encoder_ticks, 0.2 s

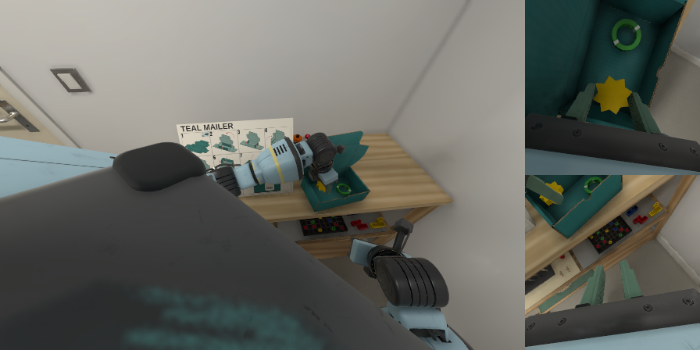R joints 28 8 -38 123 3 -93 20, 429 -45 114, 56 23 -79, 39 -92 1, 24. L joints 58 19 -41 81 39 -86 6, 583 143 81, 28 -17 -94, -50 -87 1, 53. Torso joints 489. Base. Head 40 49. Camera 111 51 610, 50 43 -75, 65 -76 0
2369,2140,1614,3447,2086,991,2272,24,2713,2261,1584,2975,2496,1064,2117,53,489,0,0,2048,2508,2600

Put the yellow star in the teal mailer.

2369,2140,1614,3447,2086,991,2272,24,2698,2258,1580,2955,2487,1094,2108,49,489,0,0,2048,2508,2600
